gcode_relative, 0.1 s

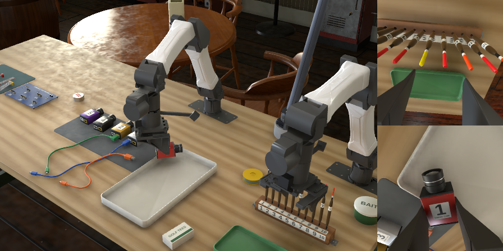R 405 -180 66, 4 1 -100, 58 81 3, 44. L 397 296 128, 7 -2 -100, 3 100 -2, 75. Camera 1240 763 927, -60 -60 -53, -70 71 -2

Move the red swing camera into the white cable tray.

T1 G91 G1 X2.1 Y11.1 Z-0.4 A0.1 B0.1 C-6.2 S33.5
